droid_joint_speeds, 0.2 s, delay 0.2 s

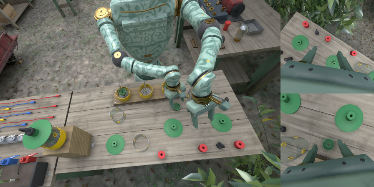R joints 86 -10 -84 57 85 -85 -117, 586 130 881, 32 19 -93, 50 -86 0, 66. L joints 107 11 -97 41 102 -88 -101, 748 186 1019, 44 16 -88, 34 -94 0, 66. Torso joints 280. Base. Camera 905 -29 1581, -51 -7 -86, 8 99 -12

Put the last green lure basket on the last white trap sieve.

[-0.08, -0.01, -0.03, -0.05, -0.08, 0.09, -0.04, 0.40, 0.00, -0.01, 0.00, -0.01, 0.00, 0.00, 0.00, 0.40, 0.000, 0.000, 0.000, 0.00]
